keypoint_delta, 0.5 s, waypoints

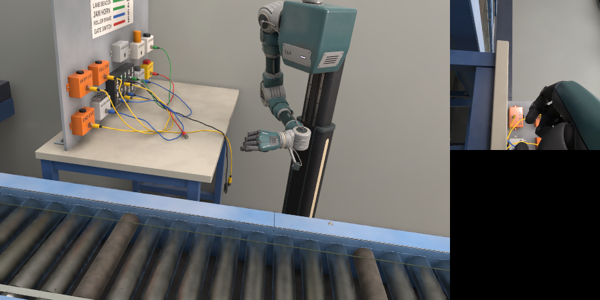R 118 622 1318, -87 40 29, -45 -40 -80, 14, tips 17 27 106, 18 67 108, 7 44 74, -10 40 66, -21 39 60. Base. Camera 1486, 4 43 90, 100 -9 0

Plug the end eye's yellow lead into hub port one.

R521684621475481453500508448t500500500i500499500m500500500r500500500l500500500 B500500500
